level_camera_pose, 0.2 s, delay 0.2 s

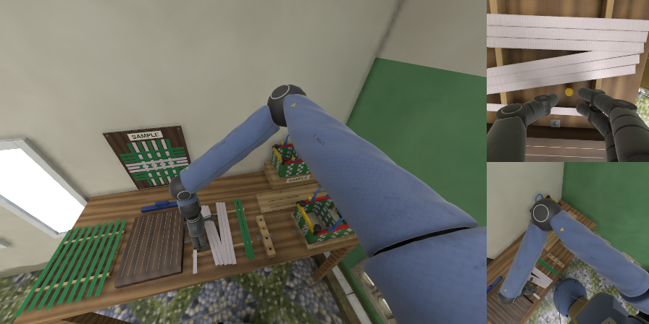R -202 781 360, 1 100 0, 21 0 -98, 32, tips 0 -28 177, 15 26 178, -15 27 178. Base. Camera 830, 0 65 76, 100 0 0
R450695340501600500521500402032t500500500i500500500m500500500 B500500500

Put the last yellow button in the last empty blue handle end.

R449697339500600500521500402017t500508498i500493499m500494499
